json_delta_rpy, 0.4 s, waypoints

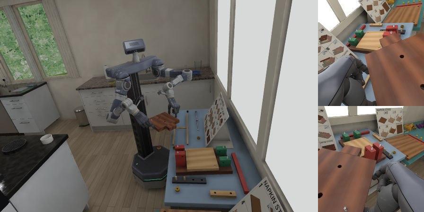R 469 -278 197, 12 46 -88, 97 -25 0, 43, tips 4 9 124, 12 89 124, 6 43 73, -10 40 65, -22 39 59. L 504 -89 195, -4 -31 -95, -99 10 0, 42, tips 5 -10 124, 12 -89 125, 6 -43 73, -10 -40 64, -21 -40 58. Base. Camera 1387 -949 887, -69 58 -43, 69 72 -13

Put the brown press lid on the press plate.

{"right": {"position": {"x": 0.2, "y": 12.5, "z": 0.2}, "rotation": {"roll": 1.4, "pitch": -0.3, "yaw": 2.0}, "thumb": {"thumb_x": 11.3, "thumb_y": -2.3, "thumb_z": 1.1}, "index": {"index_x": 3.5, "index_y": -4.8, "index_z": 0.8}, "middle": {"middle_x": 0.0, "middle_y": 0.0, "middle_z": -0.1}, "ring": {"ring_x": 0.0, "ring_y": 0.1, "ring_z": -0.2}, "little": {"little_x": 0.2, "little_y": 0.0, "little_z": 0.0}}, "left": {"position": {"x": -5.4, "y": -14.9, "z": 3.0}, "rotation": {"roll": -1.3, "pitch": 0.1, "yaw": -1.7}, "grip": 0.44, "thumb": {"thumb_x": 10.7, "thumb_y": 1.8, "thumb_z": 1.1}, "index": {"index_x": 3.1, "index_y": 3.4, "index_z": 0.6}, "middle": {"middle_x": 0.0, "middle_y": 0.0, "middle_z": 0.6}, "ring": {"ring_x": -0.1, "ring_y": -0.4, "ring_z": 0.6}, "little": {"little_x": 0.8, "little_y": -0.2, "little_z": 0.5}}, "base": {"forward": 27.7, "left": -66.9, "turn_left": 5.4}}
